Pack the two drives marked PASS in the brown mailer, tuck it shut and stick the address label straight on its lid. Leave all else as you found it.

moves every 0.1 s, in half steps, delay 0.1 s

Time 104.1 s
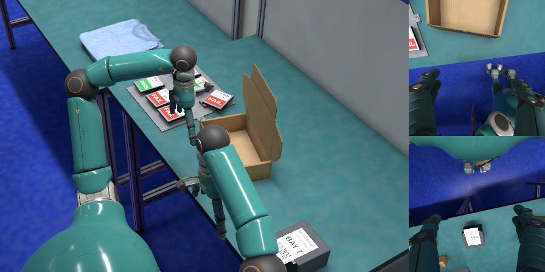C543 R508767469500600500464500593126t500425646i512574647m488574647e533737404 L490776560500600501536501407126t500575645i512426647m488426647e420743562

hold
B500501500
B500503499
B499507498
B499511498
B498515497
B498518497
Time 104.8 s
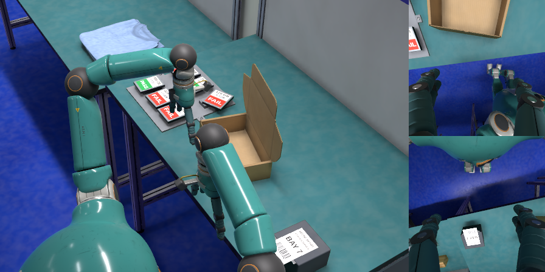C543 R507767470500600501464500593126t500425646i512574647m488574647e531737406 L490776562500600501535501406126t500575645i512426647m488426647e420743564

B498521496
B498523495
B497526494
B496529494
B496532494
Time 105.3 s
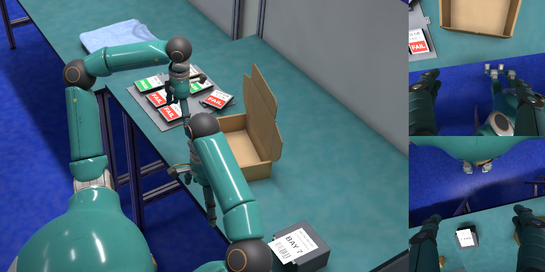C543 R502767480500600500466500594126t500425646i512574647m488574647e525737415 L487776571500600501534501406126t500575645i512426647m488426647e416743575

B497534493
B497535492
B496537492
B496538492
B496539492
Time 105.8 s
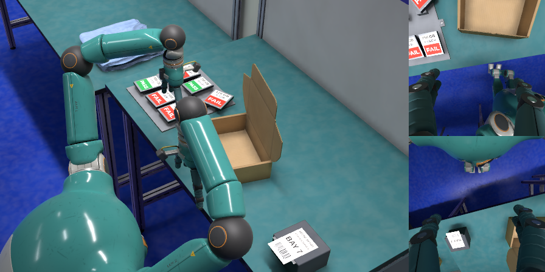C543 R494767496500600500469500595126t500425646i512574647m488574647e514737432 L481776588500600501531501405126t500575645i512426647m488426647e411743595

B496539492
B496540492
B496540492
B496539492
B496538492
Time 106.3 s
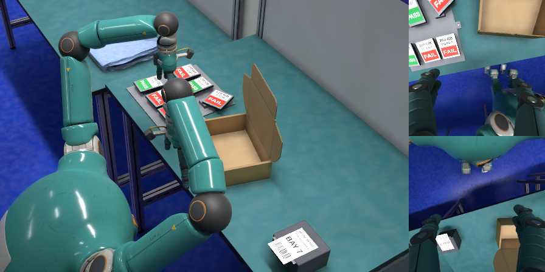C543 R486767514500600500472500596126t500425646i512574647m488574647e504737449 L476777606500600501528501404126t500575645i512426647m488426647e406743615

B496537492
B496536493
B496534493
B496532493
B497530494
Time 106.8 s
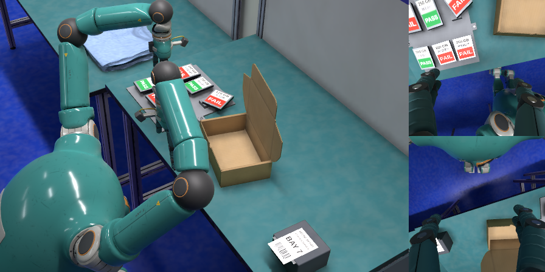C543 R480767528500600500474500597126t500425646i512574647m488574647e497737461 L472777621500600501526501403126t500575645i512426647m488426647e402743630

B497528495
B497525495
B498521495
B498518496
B498515497
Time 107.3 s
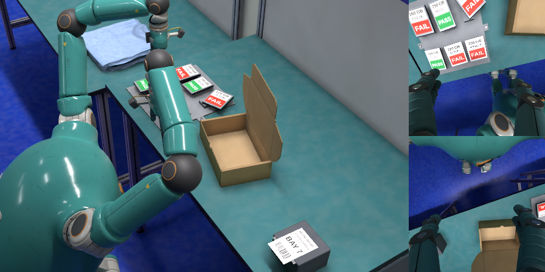C543 R475767540500600500476500597126t500425646i512574647m488574647e491737473 L469777633500600501524500403126t500575645i512426647m488426647e400743643

B499512497
B499509498
hold
hold
hold
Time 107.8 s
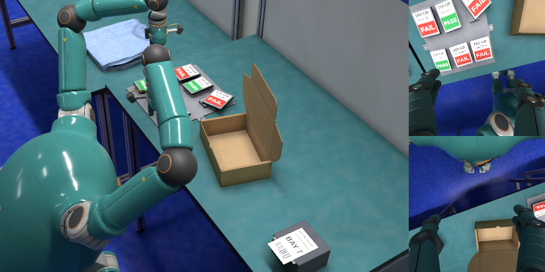C543 R473767545500600500477500597126t500425646i512574647m488574647e489737478 L468777638500600500523500403126t500575645i512426647m488426647e399743649

hold
hold
hold
hold
hold
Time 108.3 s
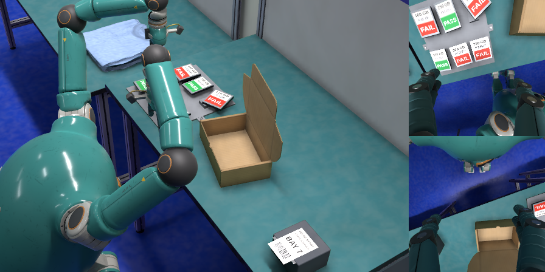C543 R473767545500600500477500597126t500425646i512574647m488574647e489737478 L468777637500600501523501403126t500575645i512426647m488426647e399743649

R519506494504506500500t500506500i500494500m500494500 L495516506500506498500t500495500i500505500m500505500
R539512490508512501500t500512500i500488500m500488500 L488534515500512496500
R562522482514518503500i500489500m500489500 L480552522500520496500t500495500i500505500m500505500
R577526476518522504500t500510499i500490499m500490499 L473564527502528496500t500498501i500502501m500502501
R575524475518524504500t500507500i500489500m500489500 L475560524502528496500t500501500i500501500m500501500e495594568
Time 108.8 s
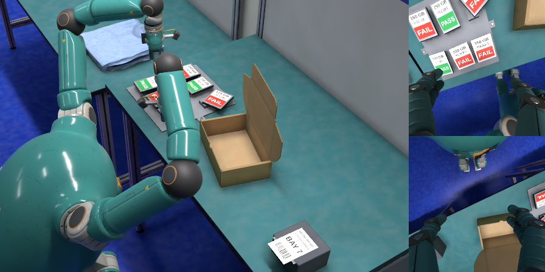C543 R483770542499600508487492599109t500436646i512562647m488562647e492741472 L465785641503600501512500401121t500570646i512432647m488432647e396751656

R562520482514522503500t500506500i500489500m500489500 L482544518502524496500t500497501i500503501m500503501e494564540
R552518485512518503500t500505500i500488500m500488500 L484534515504522498500t500490503i500508502m500508502e479522510
R552518483512520503500t500506500i500489500m500489500 L482532514504522500500t500483503i500513502m500513502e459492488
R563520478514526505500t500507500i500489500m500489500e502522458 L478532518504526502500t500502499i500498499m500498499e448478477
R573524475515530508500t500508500i500488500m500488500 L474532519506532503500t500501499i500499499m500499499
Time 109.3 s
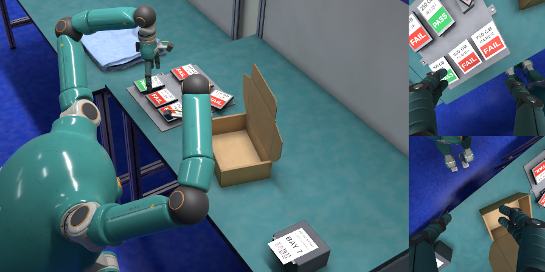C543 R501776537498597522510478597081t500447646i512544647m488544647e496751457 L459797646505600503486503401101t500559649i512441649m488441649e388763663

R573522477516534506500t500509500i500488500m500488500 L474526519506536505500t500510497i500492498m500492498
R566522479515536508500t500509500i500488500m500488500 L478518520505536507500
R560520480515536508500t500509500i500488500m500488500 L482510520505536509500
R556518480513534507500t500509500i500494500m500494500 L484506520505536511500
R552516481511536507500t500511500i500494500m500494500 L486504523503536510500
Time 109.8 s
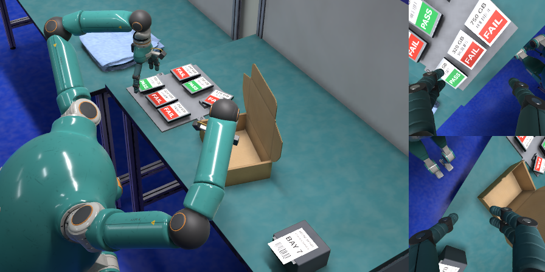C543 R517781532500594535539467586054t500458646i512529647m488529647e496757448 L454802651501600506457506410117t500568646i512433647m488433647e383762661

R548516483511536507500t500512500i500496500m500496500e491510473 L489504527501536510500
R544514484513536507500t500512500 L491508533499536508500
R540512484511536507500t500504499i500495499m500495499 L496516542499536506500
R538514486511536509500t500510496i500490497m500490497 L501522550498536504500
R535512487511536511500t500504499i500497499m500497499 L504530559494536501500
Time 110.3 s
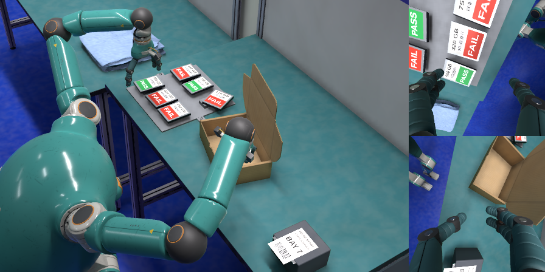C543 R530784528506589544567463565034t500472645i512523646m488523646e495760441 L451804660496600507430502429118t500569646i512433647m488433647e382763661

R533510489511536511500t500502501i500502501m500502501 L507540565492534497500
R529510491509534511500 L509544567492532495500
R525508492509530511500i500504501m500504501 L509536555494526495500
R519506494507524509500 L506526539496518496500e503514508
R510504497504514504500 L504514521498510498500
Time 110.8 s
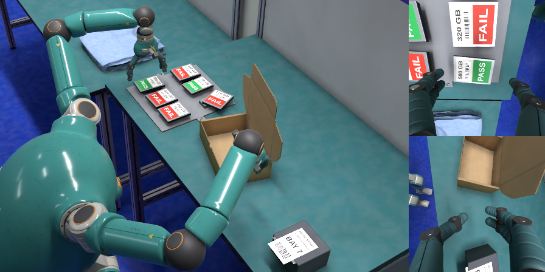C543 R538787526511586550586467538031t500475646i512523647m488523647e494763438 L453814676499600501413500451118t500569646i512433647m488433647e381765662

L501506508
R500500500 L500502504
R500500500500500500500 L500502502500500500500
L500500500
hold
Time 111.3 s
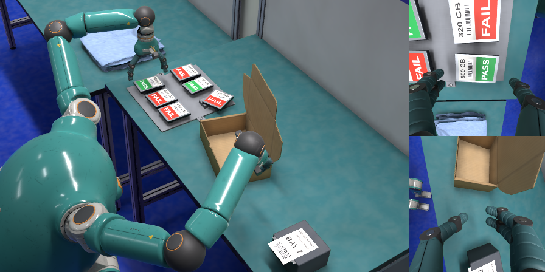C543 R539787525512586550588468534032t500475646i512524647m488524647e494764437 L454815678500600500411500454118t500569646i512433647m488433647e382766663

hold
L500502498
L502514496
L505528494
L507538495
L504540496
L502536498
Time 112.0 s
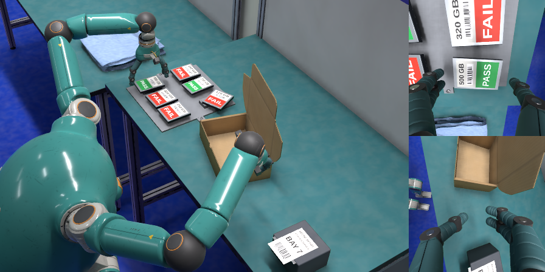C543 R539787525512586550588468534032t500475646i512524647m488524647e494764437 L455823677500600500411500454118t500569646i512433647m488433647e382766663

L500528498t500495500i500503500m500503500
L500516500t500487500i500511500m500511500
L500508500i500511500m500511500
L500504500t500491500i500511500m500511500
L500502500t500502500i500511500m500511500
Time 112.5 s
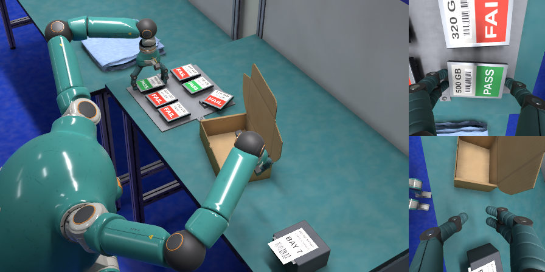C543 R539787525512586550588468534032t500475646i512524647m488524647e494764437 L455827676500600500411500454098t500558646i512443647m488443647e382766663

Lt500502501i500502500m500502500
Lt500489502i500508501m500508501
Lt500474501i500512501m500512501
Lt500472501i500515501m500515501
R500500500500502500500 L500498500t500471498i500521499m500521499
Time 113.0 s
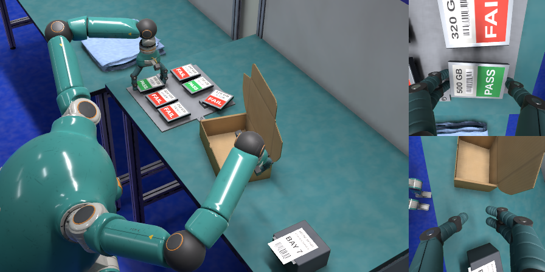C543 R539787525512586550588468534032t500475646i512524647m488524647e494764437 L455827676500600500411500454095t500557646i512446647m488446647e382766663

R506502499502508504500 L500482500i500523499m500523499
R510504497505516509500 L502464496
R515506495507524513500 L512450483
R519508494507528515500e496496498 L524448464500502500500
R519508496507528515500 L540462438500504500500
